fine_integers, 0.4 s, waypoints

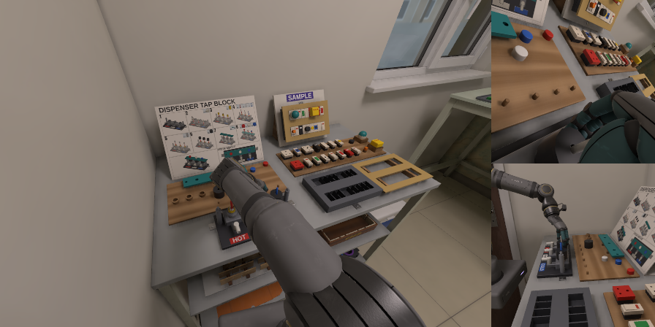R 411 36 72, 1 0 -100, 55 -83 0, 35, tips 12 15 104, 18 63 105, 3 63 105. Camera 24 142 538, 77 -15 -62, -20 -98 0
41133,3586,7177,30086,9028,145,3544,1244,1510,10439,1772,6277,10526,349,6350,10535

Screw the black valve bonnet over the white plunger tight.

41035,3686,7229,27626,14930,27,3839,1222,1318,10434,1793,6472,10521,343,6544,10537
